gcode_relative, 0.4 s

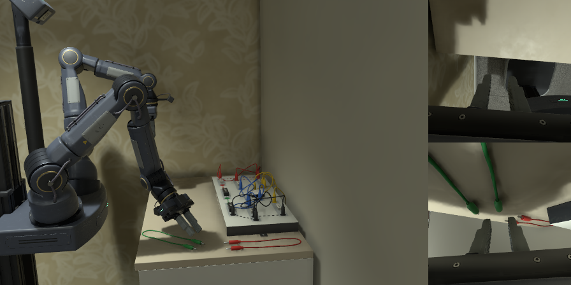R 488 -189 843, 56 -51 -65, 67 74 0, 25. L 342 322 1068, 1 0 -100, 0 -100 0, 25. Base. Camera 461 -1405 1371, 8 98 -20, 100 -9 -3

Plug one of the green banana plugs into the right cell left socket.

T1 G91 G1 X1.0 Y0.1 Z-15.0 A-0.2 B-0.2 C0.0 S24.5
